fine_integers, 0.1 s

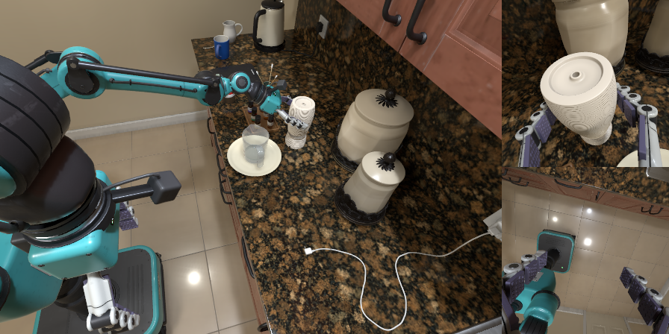R 484 -320 387, 0 0 -100, 0 -100 0, 116. L 981 174 135, 83 -27 -48, -31 -95 0, 84. Camera 599 -467 751, 18 59 -78, 96 -26 3
48413,-31984,38689,-31414,1,17,11600,98092,17441,13465,25459,-4003,15010,8358

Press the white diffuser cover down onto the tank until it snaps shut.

48398,-31995,38683,-31404,0,21,11599,98089,17392,13425,25490,-4030,15000,7387
